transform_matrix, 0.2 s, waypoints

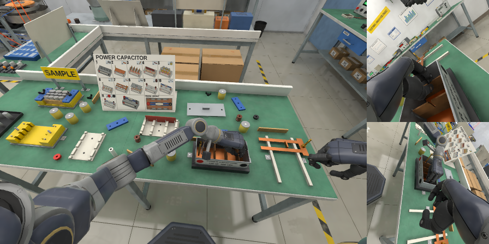R 332 -378 208, 0 0 -100, 41 91 0, 13, tips 17 27 106, 17 66 108, 6 44 74, -10 40 66, -22 40 59. L 449 -188 54, 1 -40 -91, -1 91 -40, 0, tips 15 -41 123, 24 -53 125, 6 -53 125, -10 -43 56, -22 -42 51. Base. Head 6 50. Camera 109 7 647, 64 7 -77, 11 -99 0
right matrix: -0.910 0.414 0.002 0.332 0.414 0.910 0.001 -0.378 -0.002 0.001 -1.000 0.208; gripper: 0.013; thumb: 0.017 0.027 0.106; index: 0.017 0.066 0.108; middle: 0.006 0.044 0.074; ring: -0.010 0.040 0.066; little: -0.022 0.040 0.059
left matrix: -1.000 -0.008 0.007 0.449 -0.010 0.915 -0.404 -0.188 -0.004 -0.404 -0.915 0.054; gripper: 0.000; thumb: 0.015 -0.041 0.123; index: 0.024 -0.053 0.125; middle: 0.006 -0.053 0.125; ring: -0.010 -0.043 0.056; little: -0.022 -0.042 0.051
base: 0.000 0.000 0.000
head: 0.110 0.874

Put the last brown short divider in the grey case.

right matrix: -0.910 0.414 0.001 0.333 0.414 0.910 0.001 -0.378 -0.001 0.001 -1.000 0.208; thumb: 0.018 0.027 0.106; index: 0.018 0.066 0.107; ring: -0.010 0.040 0.065; little: -0.021 0.040 0.059
left matrix: -1.000 -0.007 0.006 0.450 -0.009 0.915 -0.404 -0.188 -0.003 -0.404 -0.915 0.055; thumb: 0.015 -0.046 0.123; index: 0.023 -0.050 0.124; middle: 0.006 -0.050 0.124; little: -0.021 -0.041 0.052
